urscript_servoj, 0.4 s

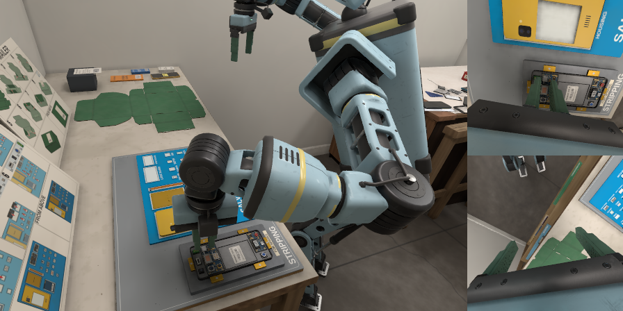R joints 139 0 -85 81 -67 98 -96, 425 77 271, 0 0 -100, 0 100 0, 110. L joints -34 61 71 100 -99 99 -69, 237 664 55, 5 -6 -100, -78 -62 0, 17. Torso joints 418. Base. Camera 50 990 518, 32 -77 -56, -91 -42 5
servoj([2.4308, -0.0032, -1.4911, 1.4129, -1.1703, 1.7049, -1.6810]) # right
rq_move(0) # right
servoj([-0.5892, 1.0603, 1.2423, 1.7501, -1.7235, 1.7267, -1.1963]) # left
rq_move(216) # left
set_torso([0.418])
set_base([0.000, 0.000, 0.0000])

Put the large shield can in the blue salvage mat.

servoj([-0.5835, 1.0465, 1.2335, 1.7444, -1.7322, 1.7178, -1.1015]) # left
